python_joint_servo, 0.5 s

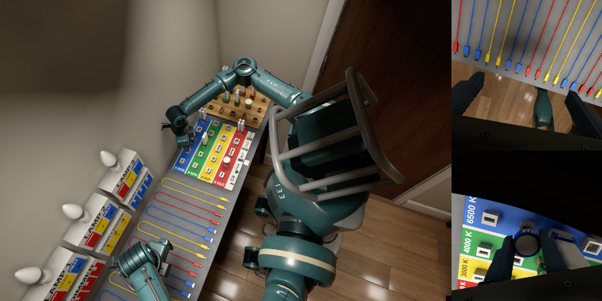R joints 89 34 -101 84 91 -79 27, 521 -170 73, 0 0 -100, 40 -92 0, 33. L joints -26 126 29 114 119 -76 37, 394 314 234, 0 0 -100, 0 -100 0, 110. Torso joints 419. Base. Camera 169 322 1045, 16 -46 -87, -96 -27 -4
right.servo_j([1.561, 0.587, -1.756, 1.469, 1.584, -1.384, 0.467])
right.gripper.move(0.033)
left.servo_j([-0.456, 2.192, 0.501, 1.982, 2.070, -1.326, 0.643])
left.gripper.move(0.110)
torso.move(0.419)
base.move(0.000, 0.000, 0.000)

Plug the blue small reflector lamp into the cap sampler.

right.servo_j([1.536, 0.569, -1.797, 1.437, 1.578, -1.329, 0.456])
right.gripper.move(0.000)
left.servo_j([-0.462, 2.201, 0.507, 1.970, 2.079, -1.331, 0.637])
torso.move(0.416)
